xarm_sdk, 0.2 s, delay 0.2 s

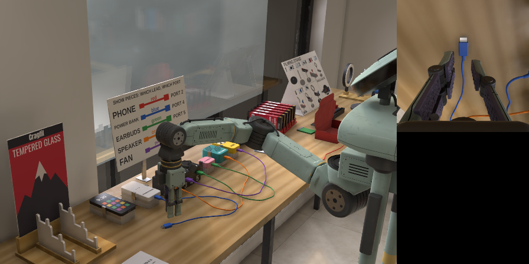R 672 281 63, 1 -1 -100, 92 -38 1, 25. Base. Camera -202 1342 830, 55 -76 -35, -80 -59 1
arm.set_servo_cartesian([671.6, 281.3, 63.0, 179.5, 0.2, 67.4])
arm.set_gripper_position(177)
base.move(0.0, 0.0, 0.0)

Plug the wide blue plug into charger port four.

arm.set_servo_cartesian([672.9, 281.3, 49.4, 179.5, 0.1, 67.3])
base.move(0.2, 0.0, 0.0)
